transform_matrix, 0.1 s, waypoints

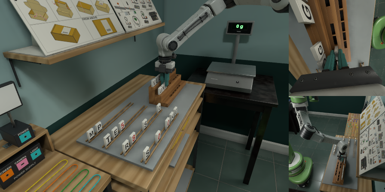R 757 -268 104, 0 0 -100, -99 12 0, 13. Base. Camera 511 656 520, 33 -83 -46, -94 -35 -4
matrix: -0.123 -0.992 0.001 0.757 -0.992 0.123 0.002 -0.268 -0.002 0.000 -1.000 0.104; gripper: 0.013
base: 0.000 0.000 0.000

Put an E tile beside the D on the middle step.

matrix: -0.123 -0.992 0.013 0.756 -0.992 0.123 -0.006 -0.268 0.004 -0.014 -1.000 0.116
